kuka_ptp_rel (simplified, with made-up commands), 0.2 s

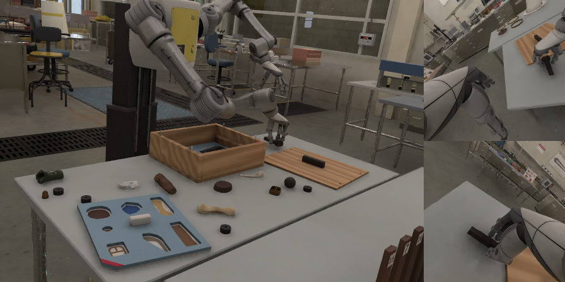R joints 46 3 -75 86 24 -57 34, 504 238 35, 1 2 -100, 52 86 2, 26, tips 15 27 134, 26 68 136, 5 70 135, -11 45 61. L joints 70 120 -104 126 -119 21 -137, 378 484 213, 0 0 -100, -100 0 0, 104, tips 9 10 133, 25 -112 135, 6 -113 135, -11 -113 131. Torso joints 795. Base. Camera 951 -1424 529, -40 87 -30, 89 44 10

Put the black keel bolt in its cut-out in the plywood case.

R: PTP_REL {A1 3.37, A2 3.43, A3 0.63, A4 6.06, A5 5.94, A6 -2.62, A7 -2.39}
R: GRIP(11.1)
R: SET_thumb({thumb_x 0.0, thumb_y 2.4, thumb_z -1.4})
R: SET_middle({middle_x 0.0, middle_y -1.0, middle_z -0.1})
R: SET_ring({ring_x 0.0, ring_y 1.1, ring_z -0.6})
L: PTP_REL {A1 0.02, A2 -0.04, A3 0.01, A4 0.00, A5 -0.02, A6 0.05, A7 0.04}
